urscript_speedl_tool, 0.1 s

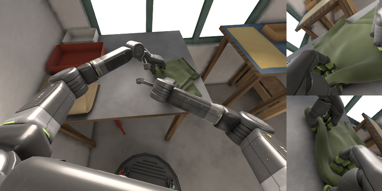R 105 526 366, 5 99 10, 46 -11 88, 34, tips 15 21 125, 21 71 125, 4 69 125, -12 71 121, -28 73 109. L 77 526 509, 10 99 4, -93 11 -36, 19, tips 16 -33 122, 21 -65 124, 4 -68 124, -13 -67 122, -28 -69 110. Base. Head 12 52. Camera 545, -1 83 55, 100 2 0

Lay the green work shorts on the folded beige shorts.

speedl(in_tool([0.003, 0.009, -0.001, 0.00, 0.00, 0.00]), a=5) # right
rq_move(186) # right
set_thumb([0.000, 0.012, 0.000]) # right
set_index([0.000, -0.012, 0.000]) # right
set_middle([0.001, -0.020, -0.001]) # right
set_ring([0.000, -0.012, 0.000]) # right
set_little([0.000, -0.014, 0.000]) # right
speedl(in_tool([0.001, -0.013, -0.001, 0.00, 0.00, 0.00]), a=5) # left
rq_move(255) # left
set_thumb([0.008, -0.042, -0.026]) # left
set_index([0.000, 0.027, -0.013]) # left
set_middle([0.000, 0.021, -0.010]) # left
set_ring([0.000, 0.018, 0.001]) # left
set_little([0.000, 0.000, 0.000]) # left
set_base([0.000, 0.000, 0.00])
set_head([0.00, 0.00])
